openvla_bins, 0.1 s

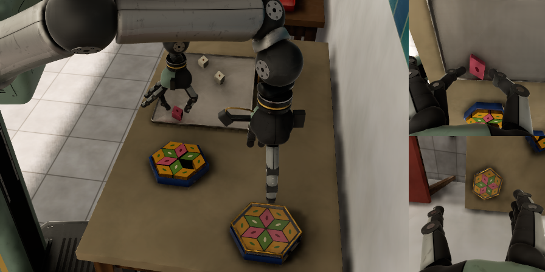R 120 57 928, -1 76 65, -3 -65 76, 126, tips 0 -75 145, 23 74 147, 0 74 147, -23 74 147. L -85 -91 1484, -2 75 66, 98 13 -12, 42, tips 0 31 145, 23 -103 129, 0 -28 147, -23 -100 131. Base. Camera 1741, 0 -76 -65

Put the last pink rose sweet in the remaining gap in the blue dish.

128 128 128 128 128 128 255 128 128 128 128 128 128 128 128 128 128 128 128 128 129 129 128 128 128 42 128 125 128 128 128 128 128 131 128 128 128 128 128 128 128
